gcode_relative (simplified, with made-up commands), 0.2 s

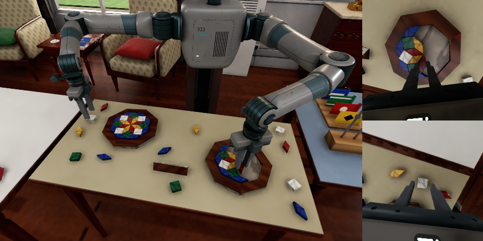R 368 -596 49, 0 0 -100, -100 3 0, 51. L 663 82 55, 0 0 -100, -27 96 0, 23. Base. Camera 1112 -145 695, -73 0 -68, -1 100 1

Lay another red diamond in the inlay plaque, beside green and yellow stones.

T1 G91 G1 X0.0 Y-0.6 Z-10.0 A0.3 B-0.3 C-0.5 S51.4
T2 G91 G1 X0.5 Y-1.7 Z-4.7 A0.0 B0.0 C0.0 S0.4
